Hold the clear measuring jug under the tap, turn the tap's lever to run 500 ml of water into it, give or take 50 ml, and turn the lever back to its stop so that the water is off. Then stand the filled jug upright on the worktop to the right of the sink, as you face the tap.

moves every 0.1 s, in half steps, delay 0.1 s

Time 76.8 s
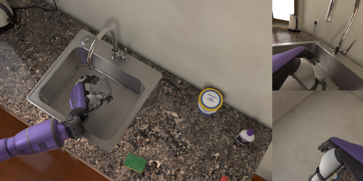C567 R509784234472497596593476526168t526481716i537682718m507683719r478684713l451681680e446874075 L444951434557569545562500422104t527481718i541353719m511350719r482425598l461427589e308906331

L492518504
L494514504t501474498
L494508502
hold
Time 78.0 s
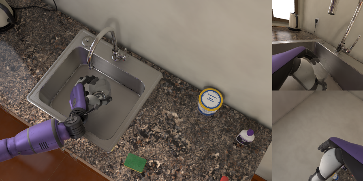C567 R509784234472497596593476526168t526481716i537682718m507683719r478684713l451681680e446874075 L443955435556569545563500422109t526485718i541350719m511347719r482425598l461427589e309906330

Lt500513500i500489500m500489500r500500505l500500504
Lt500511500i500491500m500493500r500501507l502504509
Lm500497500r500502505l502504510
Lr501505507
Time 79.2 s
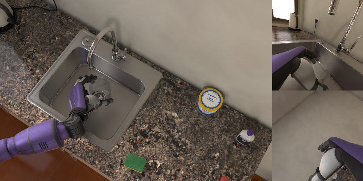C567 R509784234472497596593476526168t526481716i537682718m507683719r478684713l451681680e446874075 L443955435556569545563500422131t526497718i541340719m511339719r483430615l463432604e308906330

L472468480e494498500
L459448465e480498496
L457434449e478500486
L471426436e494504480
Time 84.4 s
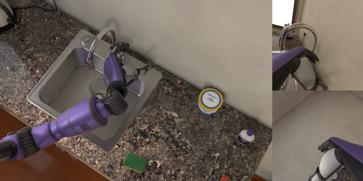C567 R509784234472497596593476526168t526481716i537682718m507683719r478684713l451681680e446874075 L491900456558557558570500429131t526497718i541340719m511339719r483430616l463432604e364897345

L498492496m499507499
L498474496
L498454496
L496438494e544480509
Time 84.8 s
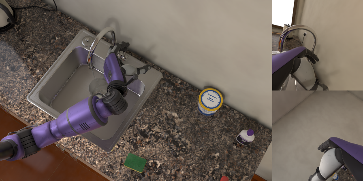C567 R509784234472496596593476526168t526481716i537682718m507683719r478684713l451681680e446874075 L491895456559557558570500429129t526497718i541340719m511342719r483430616l463432604e365896346

L488442478m499503500e534486505
L471468446m500498501e512504482
L461502419m501495501e489522460
L461530409e477528450
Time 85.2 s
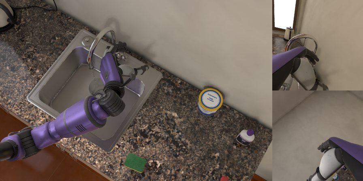C567 R509784234472496596593476527168t526481716i537682718m507683719r478684713l451681680e446874075 L486888445558558558571499429129t526497718i541340719m510343719r483430616l463432604e363899342

L465548413m501497500e475528448
L463558419500500502500e469524450
L455562425498502504500m500499500e463522455
L445558429496504504500e455520459
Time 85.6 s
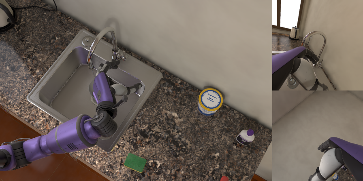C567 R509784234472496596593476527168t526481716i537682718m507683719r478684713l451681680e446873075 L478900426558558558570501429131t526497718i541340719m511340719r483430616l463432604e350906331

L439558433494504504500e447520463
L433558441494504504500e443516467
L427562449494504504500e438512469
L419562459496504506500e432508475
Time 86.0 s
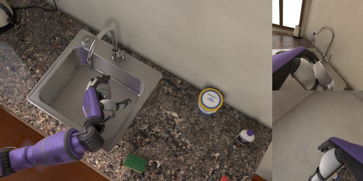C567 R509784234472496596593476527168t526481716i537682718m507683719r478684713l451681680e446874075 L464912413558561553568500427131t526497718i541340719m511340719r483430616l463432604e332910323

L414560473496504506500e428502483
L410558491494504506500e426496493
L412558515494506506500e428492505
L417558539494506508500e438488519
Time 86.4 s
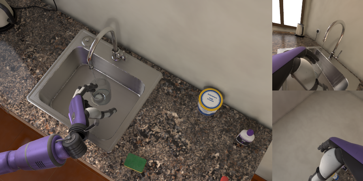C567 R509784233472496596593476527168t526481716i537682718m507683719r478684713l451681680e446874075 L445925410558565549565500424131t526497718i541340719m511340719r483430616l463432604e309909320

L431558559494504508500e456484531
L451560575496502506500e485486540
L475566578496500506500t500493500i500507500m500507500e513492540
L503572570t500488500i500512500m500512500e545502533
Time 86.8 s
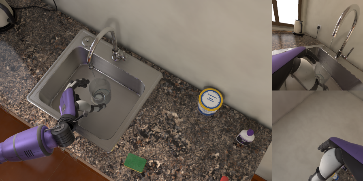C567 R509784234472497596593476526168t526481716i537682718m507683719r478684713l451681680e446874075 L435940425558569544561499421127t526495718i541342719m511342719r483430616l463432604e298904327

L523568554t500488500i500512500m500512500e564508525
L528558532t500489500i500512500m500512500e570512515
L524540516t500499500i500501500m500500499e564512509
L516528506t500491500i499504500m500501499r500499496l500499497
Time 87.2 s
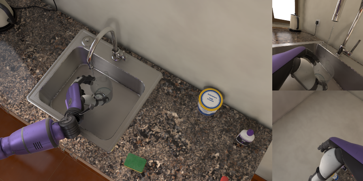C567 R509784234472497596593476526168t526481716i537682718m507683719r478684713l451681680e446874075 L440952434557569545562500422106t527486718i542351719m511356719r483430616l463432604e305905331

L512518504t500482499i499509500m500504499r500500495l501499495
L506506502500500500500t501478499i499511500m500508499r500500495
L500498500t500476498i499517499m500511499r500500495l501499496
L498496500i499518499r500499495l501499496
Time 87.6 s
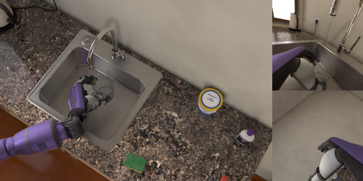C567 R509784234472497596593476526168t526481716i537682718m507683719r478684713l451681680e446874075 L442954435557569545562500422102t527482718i542351719m511357718r483430609l463431599e307906331

L498492500t501476498r500499495l501499496
L498486498r500499495l500499496
L498480498r499499495l500499496
L498476500r499499495l500499496
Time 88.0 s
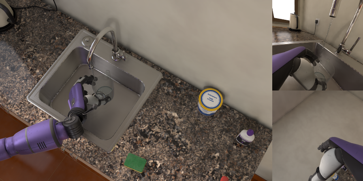C567 R509784234472496596593476526168t526481716i537682718m507683719r478684713l451681680e446874075 L442952435556569545562500422102t526483718i542352719m511357719r483429603l462429593e307906331

L500476500
L500480500r500498497l500499497
L498486500e524500514
Lt503475498r499497498l500499499
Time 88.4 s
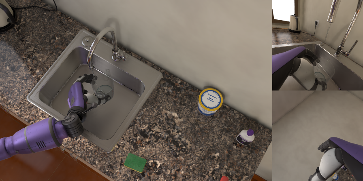C567 R509784234472496596593476526168t526481716i537682718m507683719r478684713l451681680e446874075 L442949435556570545562500422102t526483718i542352719m511357719r483427599l462427589e307905332

hold
hold
hold
hold
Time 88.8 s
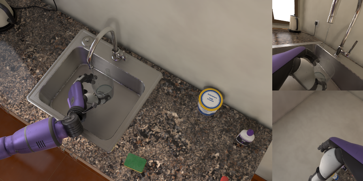C567 R509784234472496596593476526168t526481716i537682718m507683719r478684713l451681680e446874075 L442949435556569545562500422102t526483718i542352719m511357719r482425598l461427589e307905332

hold
hold
hold
hold
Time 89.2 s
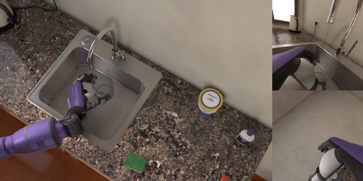C567 R509784234472497596593476526168t526481716i537682718m507683719r478684713l451681680e446874075 L442949435556569545562500422102t526483718i542352719m511357719r482425598l461427589e307905332

hold
hold
Lt504475498i498517499
hold
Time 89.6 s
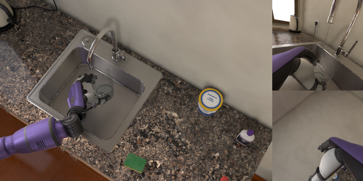C567 R509784234472497596593476526168t526481716i537682718m507683719r478684713l451681680e446874075 L442949435556569545562500422102t526483718i542352719m511357719r482425598l461427589e307905332

hold
hold
hold
hold
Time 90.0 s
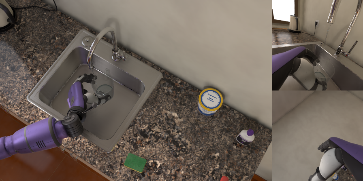C567 R509784234472497596593476526168t526481716i537682718m507683719r478684713l451681680e446874075 L442949435556569545562500422102t527483718i541351719m511358719r482425598l461427589e307905332

hold
hold
hold
hold
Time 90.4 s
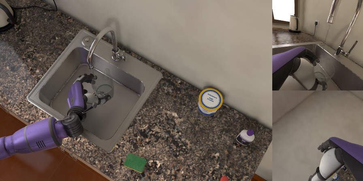C567 R509784234472497596593476526168t526481716i537682718m507683719r478684713l451681680e446874075 L442949435556569545562500422102t527483718i541351719m511358719r482425598l461427589e307905332

hold
hold
hold
hold
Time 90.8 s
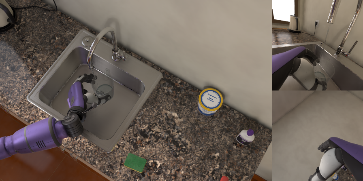C567 R509784234472497596593476526168t526481716i537682718m507683719r478684713l451681680e446874075 L442949435556569545562500422102t527483718i541351719m511358719r482425598l461427589e307905332

hold
hold
hold
hold
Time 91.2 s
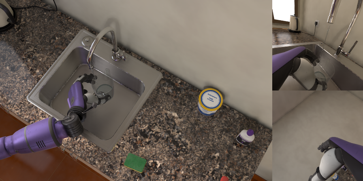C567 R509784234472497596593476526168t526481716i537682718m507683719r478684713l451681680e446874075 L442949435556569545562500422102t527483718i541351719m511358719r482425598l461427589e307905332

hold
hold
hold
hold
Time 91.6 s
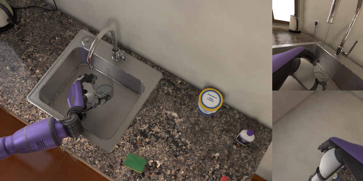C567 R509784234472497596593476526168t526481716i537682718m507683719r478684713l451681680e446874075 L442949435556569545562500422102t527483718i541351719m511358719r482425598l461427589e307905332

hold
hold
hold
hold
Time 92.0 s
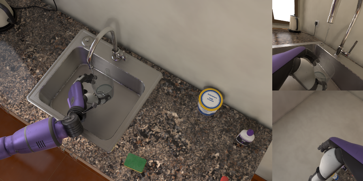C567 R509784234472497596593476526168t526481716i537682718m507683719r478684713l451681680e446874075 L442949435556569545562500422102t527483718i541351719m511358719r482425598l461427589e307905332

hold
hold
hold
hold
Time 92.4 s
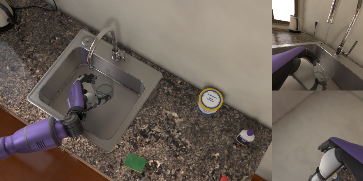C567 R509784234472497596593476526168t526481716i537682718m507683719r478684713l451681680e446874075 L442949435556569545562500422102t527483718i541351719m511358719r482425598l461427589e307905332

hold
hold
hold
hold
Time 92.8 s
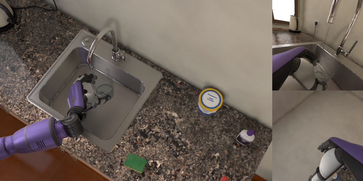C567 R509784234472497596593476526168t526481716i537682718m507683719r478684713l451681680e446874075 L442949435556569545562500422102t527483718i541351719m511358719r482425598l461427589e307905332

hold
hold
hold
hold
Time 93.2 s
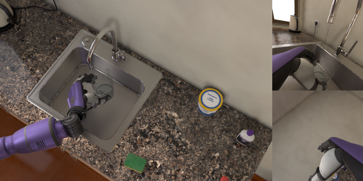C567 R509784234472497596593476526168t526481716i537682718m507683719r478684713l451681680e446874075 L442949435556569545562500422102t527483718i541351719m511358719r482425598l461427589e307905332

hold
hold
hold
hold
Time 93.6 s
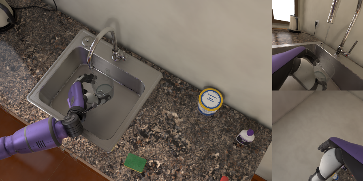C567 R509784234472497596593476526168t526481716i537682718m507683719r478684713l451681680e446874075 L442949435556569545562500422102t527483718i541351719m511358719r482425598l461427589e307905332

hold
hold
Lt502475498
hold
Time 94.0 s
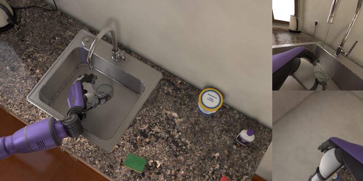C567 R509784234472497596593476526168t526481716i537682718m507683719r478684713l451681680e446874075 L442949435556569545562500422102t527483718i541351719m511358719r482425598l461427589e307905332

hold
hold
hold
hold
